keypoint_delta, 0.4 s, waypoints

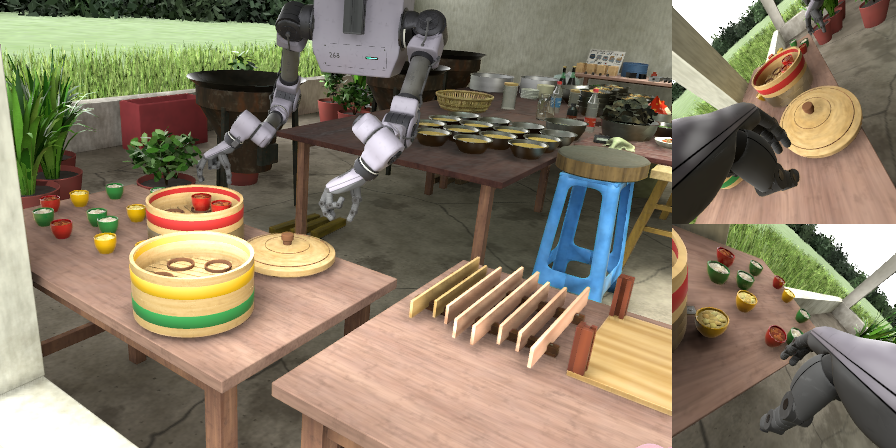R -379 600 1987, 0 100 0, -99 0 14, 81, tips 15 -1 124, 25 94 126, 5 95 126, -11 40 66, -27 38 59. L 41 524 1472, 0 100 2, 95 0 -30, 32, tips 15 -23 124, 23 -71 125, 5 -70 125, -11 -40 66, -27 -38 59. Base. Camera 711, 2 35 94, 100 -5 0

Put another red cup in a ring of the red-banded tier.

R500530564t500500500i500500500m500500500r500500500l500500500 L500500500504500498496500501t500500500i500500500m500499500r500500499l500500500 B500500500
